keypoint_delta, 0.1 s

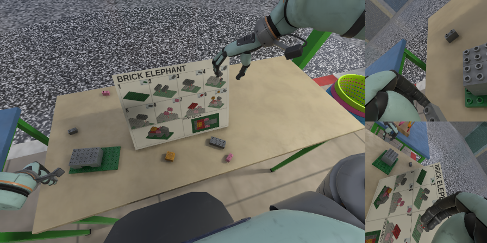R 139 290 360, 0 100 0, -97 0 24, 44, tips 12 11 104, 18 67 105, 3 67 105. L -421 541 135, 0 100 0, 73 0 -68, 17, tips 13 -16 104, 13 -55 105, 5 -37 57. Base. Camera 604, 2 83 56, 100 -3 0

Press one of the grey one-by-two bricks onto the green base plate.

R500500500505500499496500501t500500500i500500500 L534475543486501507514501492t501484497i502514495m500500498 B500500500
